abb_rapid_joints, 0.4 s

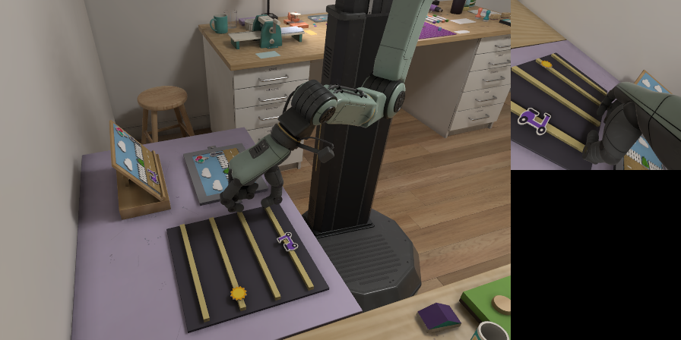R joints 56 10 104 -20 -79 29, 345 -494 28, -1 -5 -100, 4 -100 5, 22, tips 23 28 129, 22 85 131, 8 52 90, -13 48 80. Torso joints 655. Base. Camera 940 -638 577, -78 20 -59, 25 97 -1
MoveAbsJ [56.1,9.8,104.0,-20.4,-79.3,29.1], vmax, fine, tool0;
g_MoveTo 21.7;
Set_thumb [22.5,27.6,128.7];
Set_index [22.4,84.6,130.9];
Set_middle [7.9,52.1,89.7];
Set_ring [-13.3,48.4,79.7];
Set_torso [654.6];
Set_base [0.0,0.0,0.0];

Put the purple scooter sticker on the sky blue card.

MoveAbsJ [46.7,13.0,99.5,-22.5,-82.8,36.3], vmax, fine, tool0;
g_MoveTo 21.9;
Set_thumb [22.4,27.0,129.3];
Set_middle [7.9,52.1,89.9];
Set_ring [-13.3,48.4,79.0];
